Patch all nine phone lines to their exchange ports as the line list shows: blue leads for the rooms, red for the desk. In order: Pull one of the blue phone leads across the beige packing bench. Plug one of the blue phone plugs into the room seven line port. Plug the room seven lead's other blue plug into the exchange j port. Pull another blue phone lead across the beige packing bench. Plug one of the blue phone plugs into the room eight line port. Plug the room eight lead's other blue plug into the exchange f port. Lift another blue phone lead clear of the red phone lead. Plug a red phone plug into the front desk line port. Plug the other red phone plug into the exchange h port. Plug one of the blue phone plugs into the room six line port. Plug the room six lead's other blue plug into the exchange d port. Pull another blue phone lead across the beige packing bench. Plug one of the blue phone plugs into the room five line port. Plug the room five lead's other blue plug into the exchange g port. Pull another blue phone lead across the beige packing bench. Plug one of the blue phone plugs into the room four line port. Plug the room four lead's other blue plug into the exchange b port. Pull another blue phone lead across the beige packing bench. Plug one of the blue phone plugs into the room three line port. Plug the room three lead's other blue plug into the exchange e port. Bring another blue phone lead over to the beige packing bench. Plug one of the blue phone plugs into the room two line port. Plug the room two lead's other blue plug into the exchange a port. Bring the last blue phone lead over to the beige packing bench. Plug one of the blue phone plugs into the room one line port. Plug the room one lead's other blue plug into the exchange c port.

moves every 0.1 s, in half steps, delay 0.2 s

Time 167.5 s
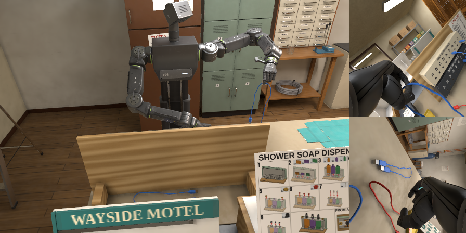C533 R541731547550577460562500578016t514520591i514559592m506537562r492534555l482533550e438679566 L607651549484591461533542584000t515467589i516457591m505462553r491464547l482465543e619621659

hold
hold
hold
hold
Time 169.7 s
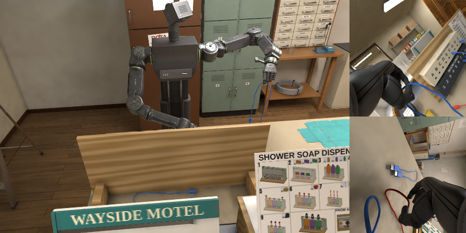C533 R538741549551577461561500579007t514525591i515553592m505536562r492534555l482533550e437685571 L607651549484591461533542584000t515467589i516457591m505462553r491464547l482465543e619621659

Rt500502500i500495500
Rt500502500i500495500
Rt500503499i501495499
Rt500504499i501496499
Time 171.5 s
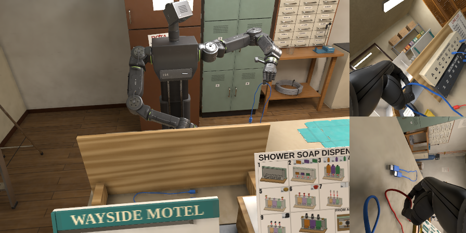C533 R538740549551577461561500579000t514535590i516541591m505537557r492534551l482534546e436684570 L607651549484591461533542584000t515467589i516457591m505462553r491464547l482465543e619621659

R504408501513524494500m500500498r500501498
R506396499522538489500m500501498r500501498l500501498
R510392499526550485500
R512392500528554483500r500501499
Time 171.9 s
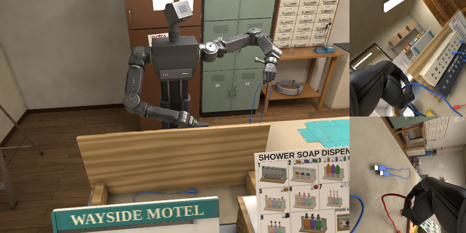C533 R539726549548578459570493571000t514535590i516541591m505537554r492534549l482534544e432678566 L607651549484591461533542584000t515467589i516457591m505462553r491464547l482465543e619621659

R512392498531558482500
R512392498531558482500
R513392496531560482500r500501499
R511392493531560482500
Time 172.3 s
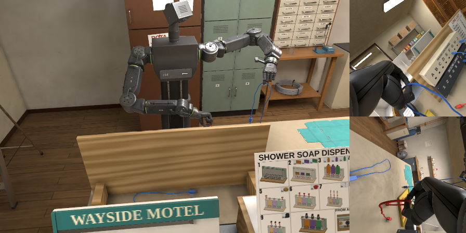C533 R541708549542581458588476542000t514535590i516541591m505538553r492535548l482535543e430680568 L607651549484591461533542584000t515467589i516457591m505462553r491464547l482465543e619621659

R509392493531560482500
R509390493531560482500
R511386495531560482500
R511384495531560482500e574486487
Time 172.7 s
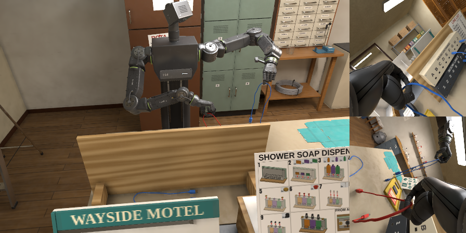C533 R543689547536584460592462503000t514535590i516541591m505538553r492536547l482535543e437686572 L607651549484591461533542584000t515467589i516457591m505462553r491464547l482465543e619621659

R510382497530560484500e568450460
R510382497530560484500i505482483e562416441
R512386498528556485500e546374423
R512392498526552485500e518308407
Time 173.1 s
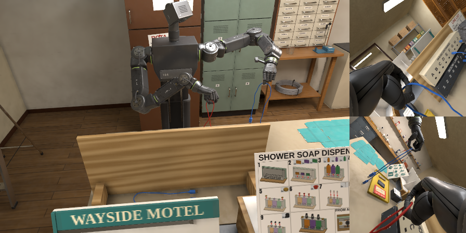C533 R545669546531588464582456464000t514535590i516541591m505538553r492536547l482535543e448680567 L607651549484591461533542584000t515467589i516457591m505462553r491464547l482465543e619621659

R506412497522542489500e500294421
R501434496517532490500e494326451
R496460498511520493500e499394480
Re497446492
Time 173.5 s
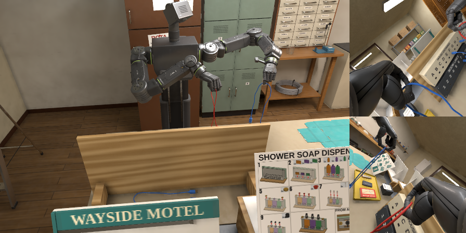C533 R547654545529590468566457438000t514535590i516541591m505538553r492536547l482535543e450649554 L607651549484591461533542584000t515467589i516457591m505462553r491464547l482465543e619621659

hold
hold
hold
hold
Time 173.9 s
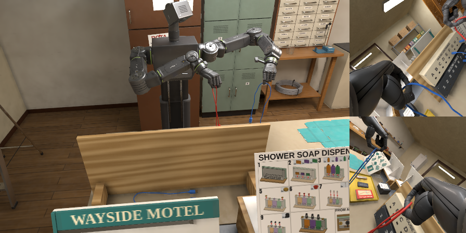C533 R547651545529591469562458434000t514535590i516541591m505538553r492536547l482535543e449643553 L607651549484591461533542584000t515467589i516457591m505462553r491464547l482465543e619621659

hold
R497498506
hold
hold
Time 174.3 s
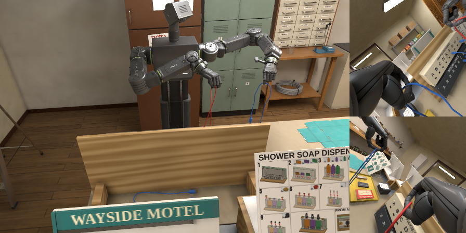C533 R547651545529591469562458434000t514535590i516541591m505538553r492536547l482535543e449643553 L607651549484591461533542584000t515467589i516457591m505462553r491464547l482465543e619621659

hold
R498500504
hold
hold
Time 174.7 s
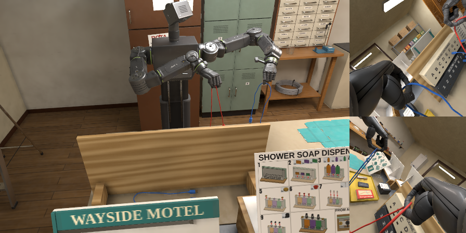C533 R547651545529591469562458434000t514535590i516541591m505538553r492536547l482535543e449643553 L607651549484591461533542584000t515467589i516457591m505462553r491464547l482465543e619621659

hold
hold
hold
hold
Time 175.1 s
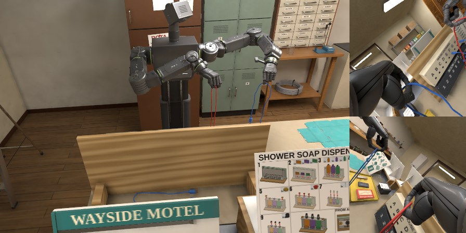C533 R547651546529591469562458434000t514535590i516541591m505538553r492536547l482535543e449643553 L607651549484591461533542584000t515467589i516457591m505462553r491464547l482465543e619621659

hold
hold
hold
hold
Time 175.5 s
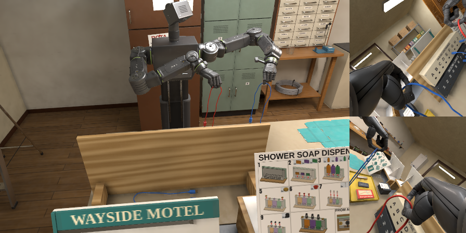C533 R547651546529591469562458434000t514535590i516541591m505538553r492536547l482535543e449643553 L607651549484591461533542584000t515467589i516457591m505462553r491464547l482465543e619621659

hold
hold
hold
hold
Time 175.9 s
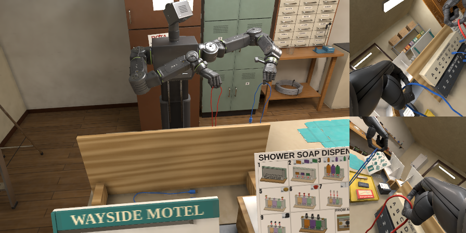C533 R547651546529591469562458434000t514535590i516541591m505538553r492536547l482535543e449643553 L607651549484591461533542584000t515467589i516457591m505462553r491464547l482465543e619621659

hold
hold
hold
hold
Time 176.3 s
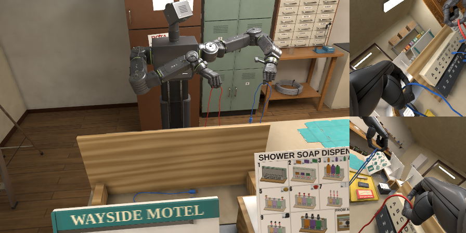C533 R547651546529591469562458434000t514535590i516541591m505538553r492536547l482535543e449643553 L607651549484591461533542584000t515467589i516457591m505462553r491464547l482465543e619621659

hold
hold
hold
hold
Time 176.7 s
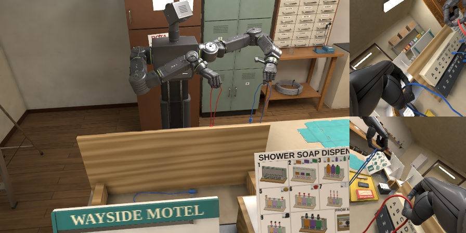C533 R547651546529591469562458434000t514535590i516541591m505538553r492536547l482535543e449643553 L607651549484591461533542584000t515467589i516457591m505462553r491464547l482465543e619621659

hold
hold
hold
hold
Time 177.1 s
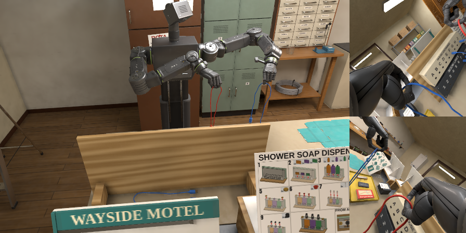C533 R547651546529591469562458434000t514535590i516541591m505538553r492536547l482535543e449643553 L607651549484591461533542584000t515467589i516457591m505462553r491464547l482465543e619621659

hold
hold
hold
hold
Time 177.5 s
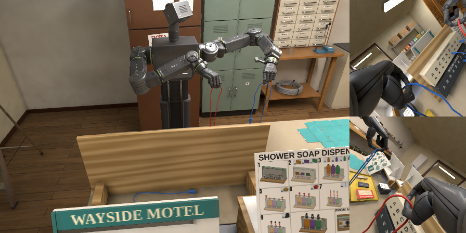C533 R547651546529591469562458434000t514535590i516541591m505538553r492536547l482535543e449643553 L607651549484591461533542584000t515467589i516457591m505462553r491464547l482465543e619621659

hold
hold
hold
hold
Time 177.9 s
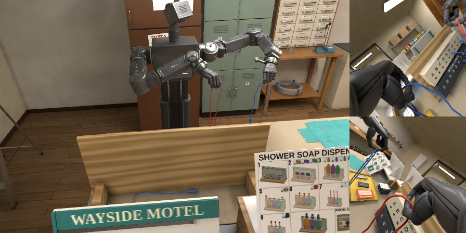C533 R547651546529591469562458434000t514535590i516541591m505538553r492536547l482535543e449643553 L607651549484591461533542584000t515467589i516457591m505462553r491464547l482465543e619621659

hold
hold
hold
hold
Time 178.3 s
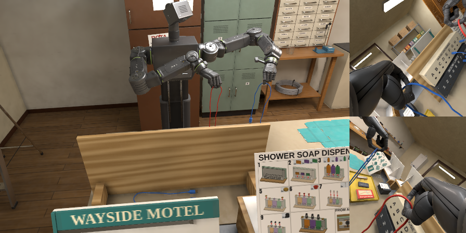C533 R547651546529591469562458434000t514535590i516541591m505538553r492536547l482535543e449643553 L607651549484591461533542584000t515467589i516457591m505462553r491464547l482465543e619621659

hold
hold
hold
hold
hold
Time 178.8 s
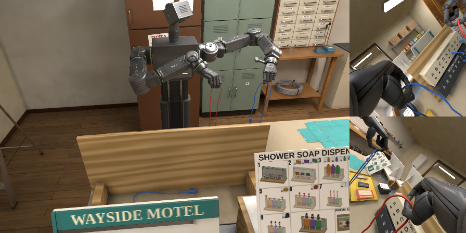C533 R547651546529591469562458434000t514535590i516541591m505538553r492536547l482535543e449643553 L607651549484591461533542584000t515467589i516457591m505462553r491464547l482465543e619621659

hold
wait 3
B496501498
B486503494
B473506489
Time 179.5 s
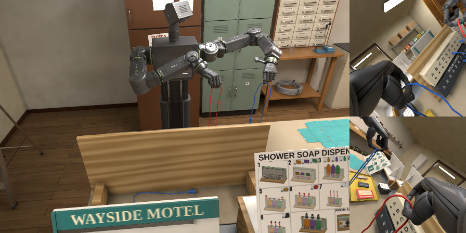C533 R547651546529591469562458434000t514535590i516541591m505538553r492536547l482535543e449643553 L607651549484591461533542584000t515467589i516457591m505462553r491464547l482465543e619621659

B461509484
B451511480
B443513478
R498498502 B439514476
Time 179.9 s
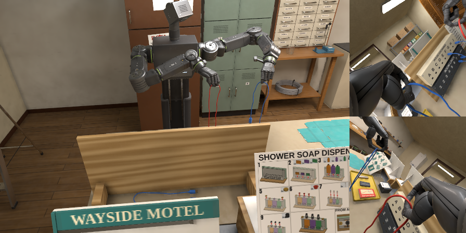C533 R545652556528591468560458432000t514535590i516541591m505538553r492536547l482535543e448642571 L605651557483591462536542583000t515467589i516457591m505462553r491464547l482465543e622621670

B438515474
B440514475
B444513477
B452511480
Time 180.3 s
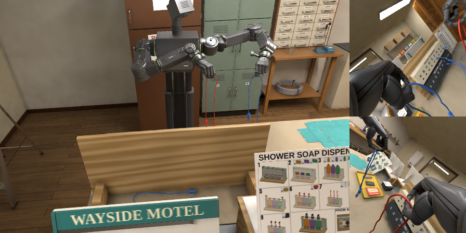C533 R543651580525591466555458428000t514535590i516541591m505538553r492536547l482535543e447643601 L603651576480591463542542580000t515467589i516457591m505462553r491464547l482465543e628621686

B461509484
B473506489
B486503494
hold
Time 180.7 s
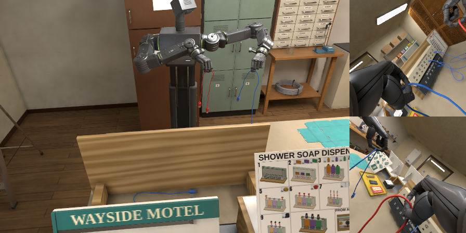C533 R543651597523591465551457425000t514535590i516541591m505538553r492536547l482535543e447643621 L603651591478590464546543578000t515467589i516457591m505462553r491464547l482465543e633621697

hold
hold
hold
hold
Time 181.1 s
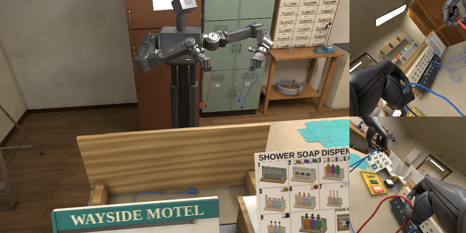C533 R542652597523591465550458424000t514535590i516541591m505538553r492536547l482535543e447643622 L602651590478591464547542578000t515467589i516457591m505462553r491464547l482465543e633621697

hold
hold
hold
hold
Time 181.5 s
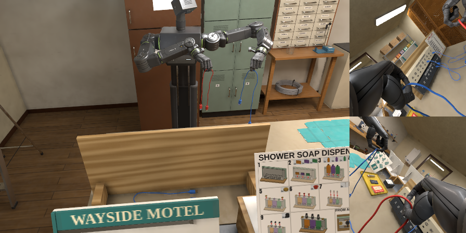C533 R543651598523591465550458425000t514535590i516541591m505538553r492536547l482535543e448643622 L602651591477591464547542577000t515467589i516457591m505462553r491464547l482465543e633621697

hold
hold
hold
hold
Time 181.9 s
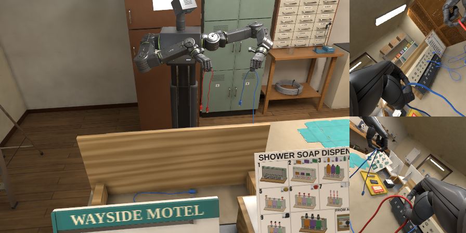C533 R543651598523591465550458425000t514535590i516541591m505538553r492536547l482535543e448643622 L602651591477591464547542577000t515467589i516457591m505462553r491464547l482465543e633621697

hold
hold
hold
hold
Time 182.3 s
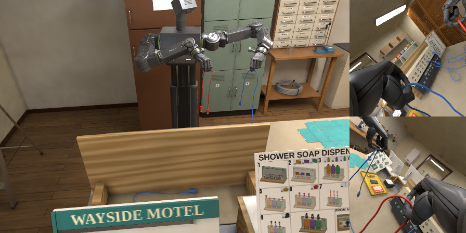C533 R543651598523591465550458425000t514535590i516541591m505538553r492536547l482535543e448643622 L602651591477591464547542577000t515467589i516457591m505462553r491464547l482465543e633621697

hold
hold
hold
hold
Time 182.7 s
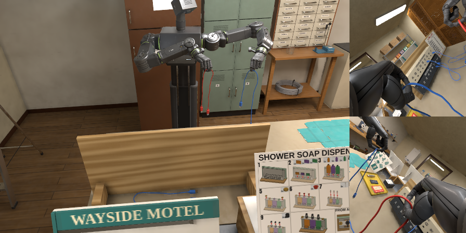C533 R543651598523591465550458425000t514535590i516541591m505538553r492536547l482535543e448643622 L602651591477591464547542577000t515467589i516457591m505462553r491464547l482465543e633621697

hold
hold
hold
L496498498
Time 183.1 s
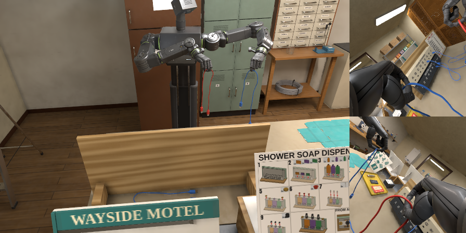C533 R543651598523591465550458425000t514535590i516541591m505538553r492536547l482535543e448643622 L602651591477591464547542577000t515467589i516457591m505462553r491464547l482465543e633621697

L495498491
R494500497e498492500 L493500479498500502500
R491500493498502500500e492488499 L490502470
R484500484498504500500e482474500 L487502458496498501500
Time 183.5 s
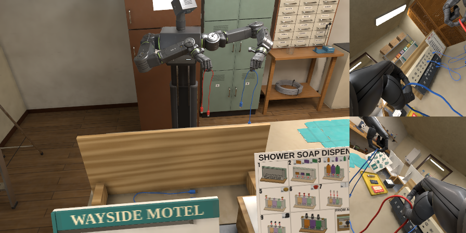C533 R543651598523591465550458425000t514535590i516541591m505538553r492536547l482535543e447642622 L602651590477591464547542577000t515467589i516457591m505462553r491464547l482465543e633621695

R477500477496504498500e476466501 L484502448494496501500
R470500468496506498500e469476502 L482502437494496503500e504524434
R463502459494508497500e469496504 L481504427494496503500
R456502450494510497500e467506506 L479502415492498503500
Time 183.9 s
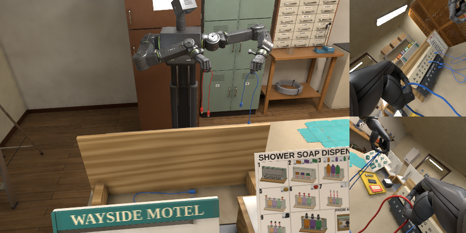C533 R540652594523590463549456424000t514535590i516541591m505538553r492536547l482535543e443638622 L600652582477589462546545577000t515467589i516457591m505462553r491464547l482465543e634625687

R451506441492510497500e463510507 L476506404492496503500
R444506432493512495500e461512509 L473506394490496503500
R437506424491514495500e458514511 L470506385489494505500
R432508417489516495500e462516511 L469506381489494505500
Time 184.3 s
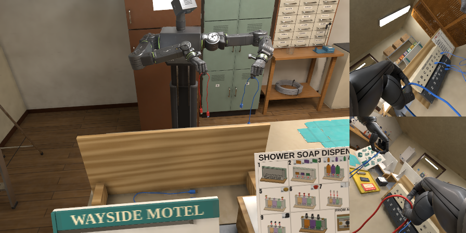C533 R533653585522588458544453423000t514535590i516541591m505538553r492536547l482535543e437639623 L597653566475587458544548576000t515467589i516457591m505462553r491464547l482465543e633634671

R426508412489518495500 L469508381489494505500
R428508412489518495500 L470506385489494505500
R430506417489516495500 L471506392490496503500
R437506425488514497500 L474504404490496503500
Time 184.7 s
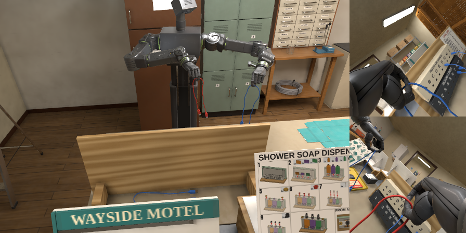C533 R522654569521585451535447422000t514535590i516541591m505538553r492536547l482535543e430642625 L592654545473584453540554574000t515467589i516457591m505462553r491464547l482465543e626645652

R444506432490512497500e485508506 L477502414490496503500
R451504441492512497500 L479502425
R456502450492510497500 L482502435492496501500t503481487
R465502461494508497500 L484502448494496501500t504481487i504517484
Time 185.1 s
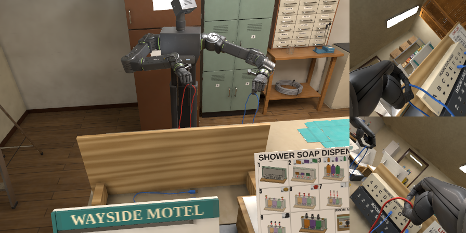C533 R511655555519582445527442423000t514535590i516541591m505538553r492536547l482535543e426644627 L588656528472581449537558572000t514464589i517461590m505462553r491464547l482465543e615649637

R472504470494506497500 L487502460
R476510481496506499500 L493508475t504481486i505518483
R482520496498504500500 L499516490
R484538512502502500500 L505536509500498498500
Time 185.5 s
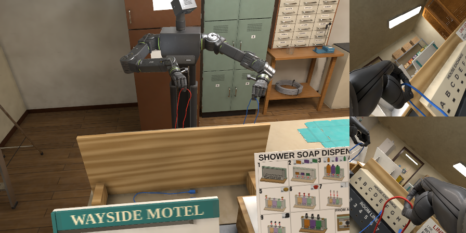C533 R505656548517579442522439424000t514535590i516541591m505538553r492536547l482535543e425646627 L586657518472580446536561571000t514464589i517460591m505462553r491464547l482465543e607650630

R486556529506502501500 L511554524504498497500
R487570539508500501500e484532514 L514568534507498495500t505480485e523520527
R489576543510500503500e482532516 L515574540509500495500
R489580543510500503500e484532516 L517578542509500495500
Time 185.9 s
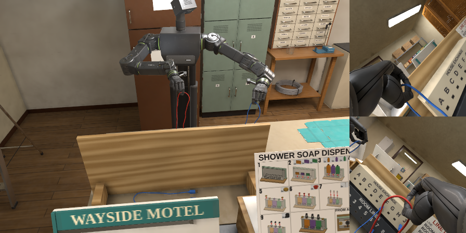C533 R503664550516580443521441423000t514535590i516541591m505538553r492536547l482535543e423651629 L588664519473580447536559572000t514464590i516460591m505462553r491464547l482465543e609653632

R489580543510500503500 L517580542509500495500i505519482
R486580545510500503500 L517580542509500495500
R486582549512500503500 L519580545511500495500
R483584554514500504500 L520582549513502496500
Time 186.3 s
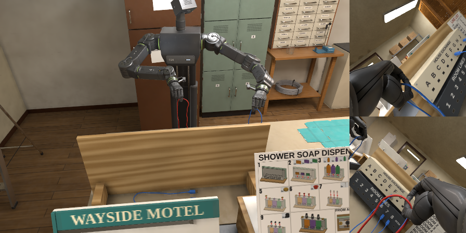C533 R501678557514584447522445419000t514535590i516541591m505538553r492536547l482535543e420657632 L591678526476584451537555575000t514464590i516460591m505462553r491464547l482465543e614657639

R482586560516500504500e481532524 L525582556513500494500
R481584568516500504500e479530526 L528582564515500492500
R479584574518500504500e478528528 L532582569517500490500
R478584578520500504500e476528529 L533582573519502490500
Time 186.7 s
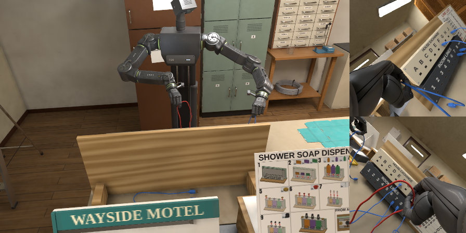C533 R498692566513588454524452415000t514535590i516541591m505538553r492536547l482535543e416663637 L595693534479588457539548578000t514464590i516460591m505462553r491464547l482465543e618661646

R476584580522500505500 L535582575519502490500
R478582582522500505500 L535582577519500490500
R478582582521500507500 L535582577519500490500
R477582584521500507500 L535580577519500490500
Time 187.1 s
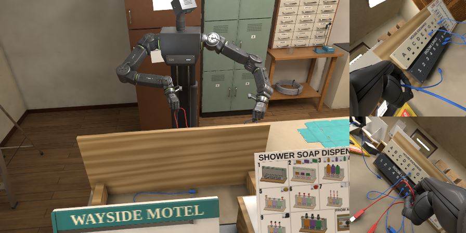C533 R495708580510593464525463411000t514535590i516541591m505538553r492536547l482535543e412668642 L601708547484593467542537583000t514464590i516460591m505462553r491464547l482465543e622661653

R476582582521500507500e484524530 L537578575519500490500
R475578584522500505500e484520530 L537576575519500490500
R476574582520500504500 L537574577519500490500
R477570584520500504500 L537570577519500490500
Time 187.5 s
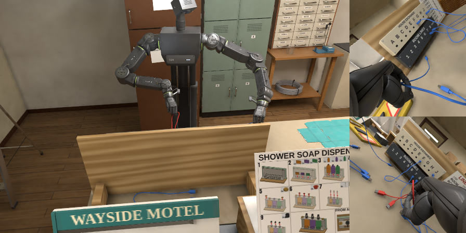C533 R491722594506597476526475407000t514535590i516541591m505538553r492536547l482535543e409673648 L608722560489597477543525587000t514464590i516460591m505462553r491464547l482465543e625661660

R477568584520500504500 L537566577517500490500
R477566584518500504500 L537564577517500492500e509494521
R478560580518500504500 L535560575515500492500e510492519
R483542556512500503500 L523542553511500495500
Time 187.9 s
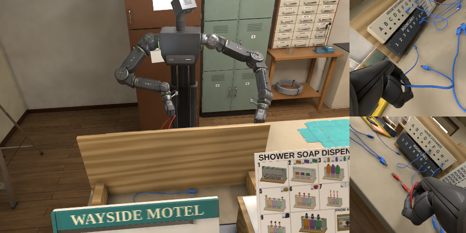C533 R487735608504599487526487404000t514535590i516541591m505538553r492536547l482535543e406678655 L614735573494599488544513589000t514464590i516460591m505462553r491464547l482465543e627660665

hold
R497506510
hold
hold
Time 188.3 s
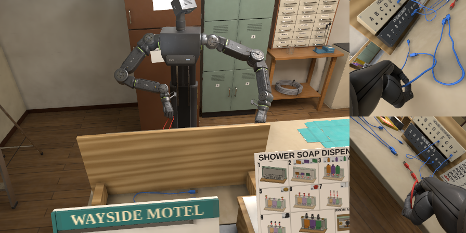C533 R484742617502600493526493404000t514535590i516541591m505538553r492536547l482535543e405679658 L619742582497600494544507589000t514464590i516460591m505462553r491464547l482465543e628659666

hold
hold
L500498502
R498498500
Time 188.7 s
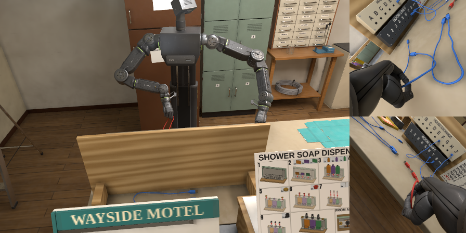C533 R484742617502600494527493404000t514535590i516541591m505538553r492536547l482535543e405679658 L619742582497600494544507589000t514464590i516460591m505462553r491464547l482465543e628659666

L500498500
hold
hold
hold
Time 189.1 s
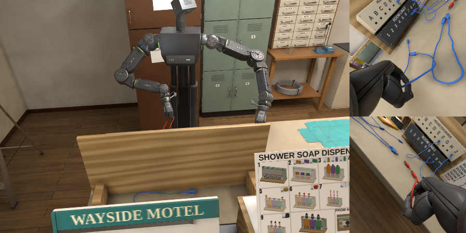C533 R484742617502600494527493404000t514535590i516541591m505538553r492536547l482535543e405679658 L619742581497600494544507589000t514464590i516460591m505462553r491464547l482465543e628660666

hold
hold
R493520525506500503500 L511516526504500497500
R486538549510500503500e496506516 L520534547509500495500
